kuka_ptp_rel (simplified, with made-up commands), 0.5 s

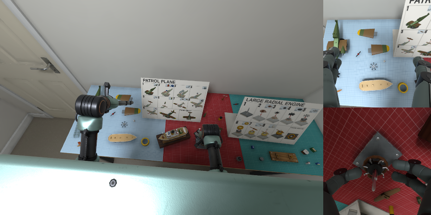R joints -10 -5 92 -13 -77 -41, 369 -242 39, 7 -14 -99, 74 68 -4, 47, tips 0 -33 129, 12 31 130, -12 31 131. L joints -10 5 136 0 -88 90, 460 261 318, 61 6 -79, -2 -100 -9, 126, tips 0 75 145, 12 -74 147, -12 -74 147. Torso joints 937. Base. Camera 119 5 863, 51 4 -86, 8 -100 0

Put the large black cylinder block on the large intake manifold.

R: PTP_REL {A1 -0.66, A2 -0.24, A3 3.58, A4 -0.11, A5 -2.82, A6 -0.74}
R: GRIP(48.0)
L: PTP_REL {A1 -1.25, A2 3.05, A3 -0.35, A4 1.72, A5 1.51, A6 3.38}
L: GRIP(106.6)
L: SET_thumb({thumb_x 0.0, thumb_y -13.0, thumb_z 0.4})
L: SET_index({index_x 0.0, index_y 13.5, index_z 0.4})
L: SET_middle({middle_x 0.0, middle_y 13.5, middle_z 0.4})
